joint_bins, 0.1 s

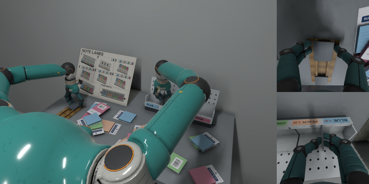R joints 107 42 -94 65 95 -61 -44, 670 -114 104, 34 7 -94, -3 100 7, 0, tips 0 -9 145, 12 6 146, -12 6 146. L joints 71 74 -63 89 -92 82 -62, 502 375 21, 0 1 -100, -6 -100 -1, 60, tips 0 39 146, 12 -38 146, -12 -38 147. Torso joints 464. Base. Camera -161 -363 690, 76 36 -54, 43 -90 -1

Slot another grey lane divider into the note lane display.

128 127 128 126 128 128 127 0 128 128 128 128 128 128 128 128 128 128 128 128 128 128 128 128 121 128 128 128 128 128 128 128 128 128 128 128 128 128
